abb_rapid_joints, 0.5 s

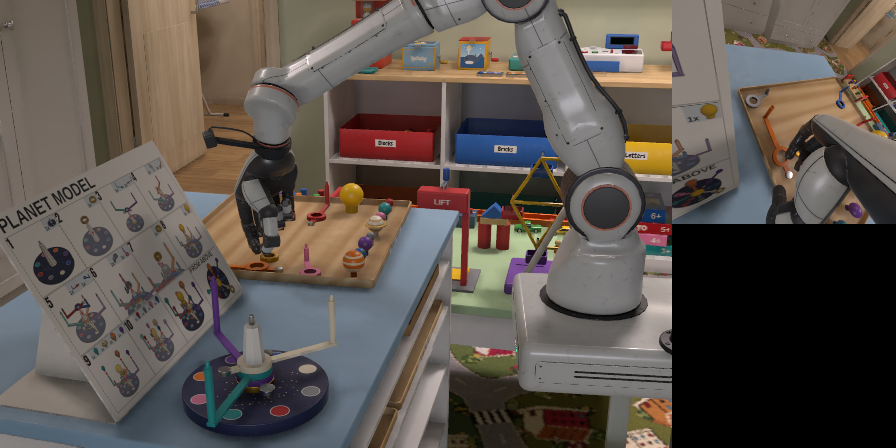R joints 1 19 102 -37 61 55, 628 -37 49, -15 27 -95, 47 -83 -31, 31, tips 22 30 157, 23 103 159, 9 62 106, -14 57 94, -30 55 84. Torso joints 358. Base. Camera 268 1311 590, 16 -93 -33, -99 -16 -2
MoveAbsJ [0.8,18.6,101.6,-36.9,60.5,55.1], vmax, fine, tool0;
g_MoveTo 30.7;
Set_thumb [22.4,30.2,157.0];
Set_index [22.7,102.6,158.9];
Set_middle [9.1,61.9,105.7];
Set_ring [-13.9,57.1,93.7];
Set_little [-30.2,55.3,84.5];
Set_torso [358.2];
Set_base [0.0,0.0,0.0];

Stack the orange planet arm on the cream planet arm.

MoveAbsJ [1.5,22.0,101.7,-36.6,56.4,57.4], vmax, fine, tool0;
g_MoveTo 31.2;
Set_thumb [22.8,30.1,157.5];
Set_index [22.5,102.4,158.8];
Set_middle [9.1,61.9,105.9];
Set_ring [-13.9,57.1,93.6];
Set_little [-29.3,54.7,83.9];
